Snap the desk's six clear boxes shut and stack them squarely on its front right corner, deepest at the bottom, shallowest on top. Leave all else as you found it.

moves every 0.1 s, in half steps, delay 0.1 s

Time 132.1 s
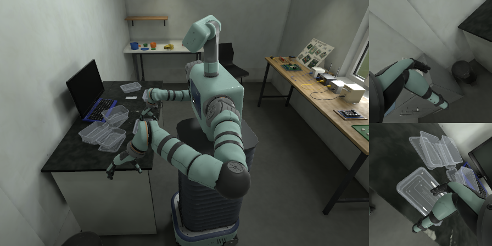C535 R442704539526596501404526497081t512492604i518588605m504589605e518671572 L449647374500600500598500520081t513510603i518411604m503410605e531606332

R475482516500488502500i500488500m500488500e479494509
R460480528500482502500t500510500i500489500m500488500
R445480539500474502500t500512500i500489500m499488500
R433480546500468504500t500513500i500488500m499488500
R427480550500466504500t500511500i500488500m500488500
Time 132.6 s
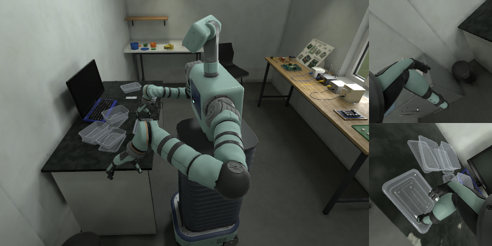C535 R431700546524597505405525480047t512511605i518570605m503571605e507666577 L449647374500600500598500520081t513510603i518411604m503410605e531606332

R425480549500466504500t500504500i500495500m500490500e439480506
R425480549500468504500t500503500i500495500m500495500e436482500
R427480548500468504500m500499500e434478498
R435482544500470506500t501513497i500490498m500497499
R445484539500474504500t500502500i500498500m500499500
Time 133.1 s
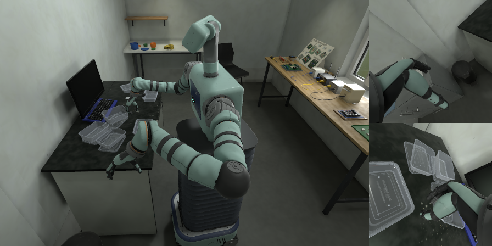C535 R410695560519598511416522450029t512519605i518560605m503561605e489659577 L449647374500600500598500520081t513510603i518411604m503410605e531606332

R462488528500480502500t500499500
R479492515500488502500
R490494505
R498496502502500502500
hold
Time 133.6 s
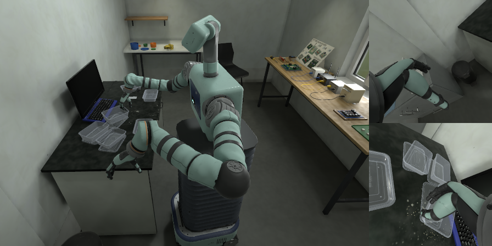C535 R402694565516598513423520440026t512520604i518558605m503559605e483657576 L449647374500600500598500520081t513510603i518411604m503410605e531605332

hold
B500500502
B501501512
B501503527
B502505541
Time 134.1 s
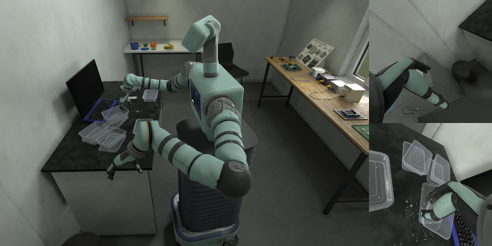C535 R399694562515598513424520438026t512520604i518558605m503559605e478657573 L452647372500600500597500522081t513510603i518411604m503410605e537606332

B503506553
B503507562
B503508567
B503508569
B503507565
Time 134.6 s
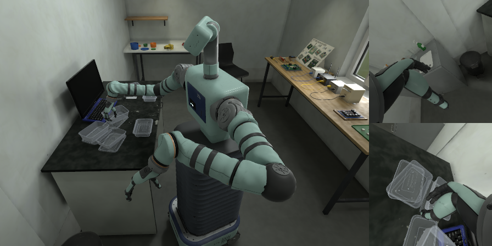C535 R381694524512598517440520423026t512520604i518558605m503559605e455657552 L475647351500600500590500544081t513510603i518411604m503410605e569605331

B502507558
B502506548
B502504535
B501502520
hold
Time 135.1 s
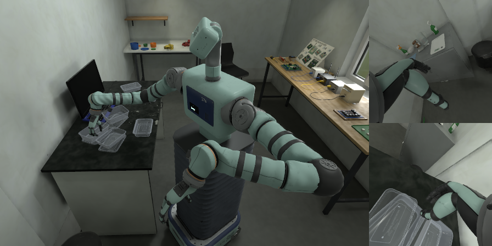C535 R373693491508598519455521413026t512520604i518558605m503559605e442657535 L498647338500600500580500559081t513510603i518411604m503410605e590605335

hold
hold
hold
hold
hold
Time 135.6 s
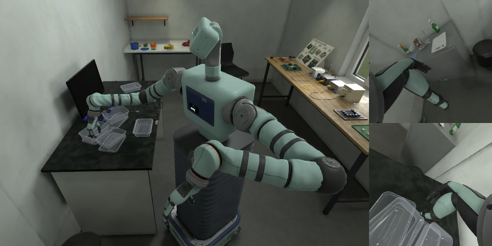C535 R373694490509598519456520413026t512520604i518558605m503559605e442657535 L498647338500600500580500560081t513510603i518411604m503410605e590606335

hold
hold
R502514502
R504534500
R506556500
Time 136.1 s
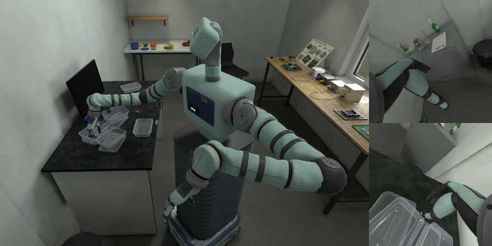C535 R373696491509598519456520413026t512520604i518558605m503559605e443658534 L498647338500600500580500560081t513510603i518411604m503410605e590605335

R506570502
R506566504
R506552506500498500500
R506532506
R504516504
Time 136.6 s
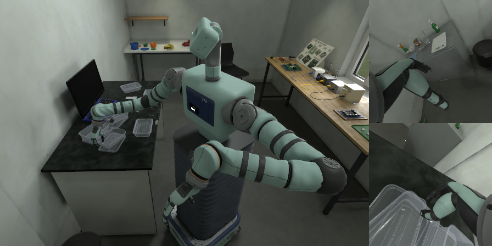C535 R374713491509598518456521412026t512520604i518558605m503559605e446663531 L498647338500600500580500560081t513510603i518411604m503410605e590605335

R502506502
hold
hold
R502496502
hold
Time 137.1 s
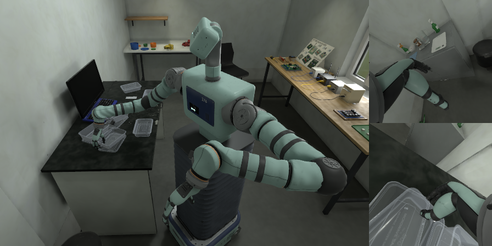C535 R375715492509598519456521412026t512520604i518558605m503559605e446663531 L498647338500600500580500560081t513510603i518411604m503410605e590606335

Rt500505500i500495500m500495500
hold
Ri500494500m500495500
Rt500504500i500494500m500495500
Rt500504500i500494500m500495500
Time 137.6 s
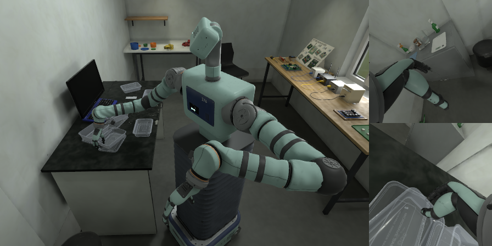C535 R375715492509598519456521412016t513525604i518552606m503554605e446663531 L498647338500600500580500560081t513510603i518411604m503410605e590606335

Rt500504500i500494500m500495500
Rt500504500i500494500m500495500
Rt500504500i500494500m500495500
Rt500504500i500494500m500495500
Rt500505500m500494500
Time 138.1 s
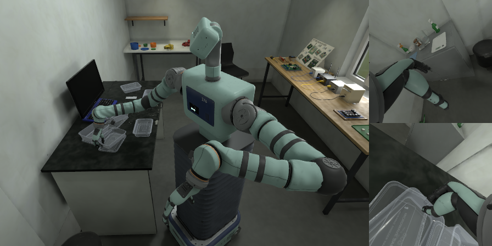C535 R375715492509598519456521412002t513531605i518544606m503546606e446663531 L498647338500600500580500560081t513510603i518411604m503410605e590606335

Rt500505500
Rt500505498i499496499m500499499
Rt501511496i499493497m500499498
Rt502516493i499489495m500497497
Rt502516493
